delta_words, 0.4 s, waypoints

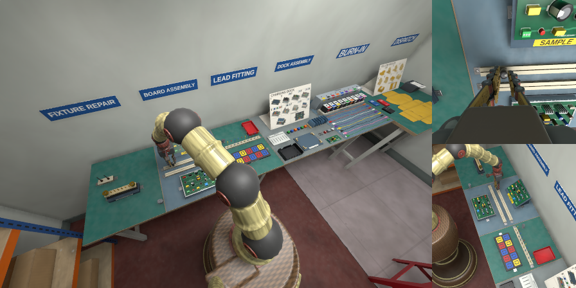R -299 891 523, 1 100 0, 93 -1 38, 20. Base. Camera 1745, 0 79 61, 100 0 0

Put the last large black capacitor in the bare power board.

R right 1 up 9 near 1 tipaway 0 close 5 B500500500
